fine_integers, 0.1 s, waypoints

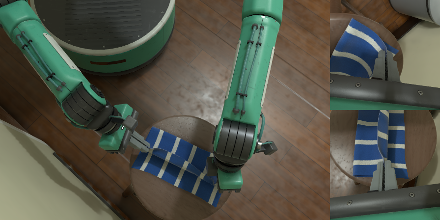R 685 141 505, 34 55 -76, 92 -34 17, 2. L 791 329 500, 35 -1 -94, 94 -3 35, 2. Camera 831 188 1299, -29 2 -96, 7 100 0
68462,14120,50492,-21956,-16375,-9329,184,79095,32947,49951,20596,19872,3568,187

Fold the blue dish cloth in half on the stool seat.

69504,13433,49531,-21968,-16421,-9321,17,79987,32444,49382,20595,19872,3605,17
